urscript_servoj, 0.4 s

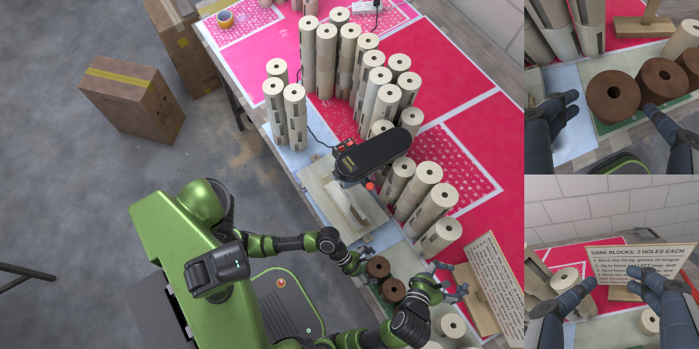R joints 12 10 141 42 -88 87, 587 -249 1147, 89 -15 -43, -17 -99 0, 40, tips 0 -29 145, 12 28 147, -12 28 147. L joints -30 -7 114 42 -67 74, 473 -80 850, 62 -32 -72, -45 -89 0, 87, tips 0 53 145, 12 -52 147, -12 -52 146. Torso joints 582. Base. Camera 153 -191 2319, 10 41 -91, 86 -49 -13
servoj([0.2117, 0.1710, 2.4659, 0.7379, -1.5330, 1.5115]) # right
rq_move(175) # right
set_thumb([0.000, -0.029, 0.145]) # right
set_index([0.012, 0.028, 0.147]) # right
set_middle([-0.012, 0.028, 0.147]) # right
servoj([-0.5283, -0.1250, 1.9871, 0.7286, -1.1686, 1.2887]) # left
rq_move(78) # left
set_thumb([0.000, 0.053, 0.145]) # left
set_index([0.012, -0.052, 0.147]) # left
set_middle([-0.012, -0.052, 0.146]) # left
set_torso([0.582])
set_base([0.000, 0.000, 0.0000])

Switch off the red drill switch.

servoj([-0.3510, -0.2456, 2.2296, 0.7625, -1.3603, 1.3100]) # left
rq_move(70) # left
set_thumb([0.000, 0.055, 0.145]) # left
set_index([0.012, -0.054, 0.147]) # left
set_middle([-0.012, -0.054, 0.146]) # left
set_base([0.000, 0.000, -0.0005])
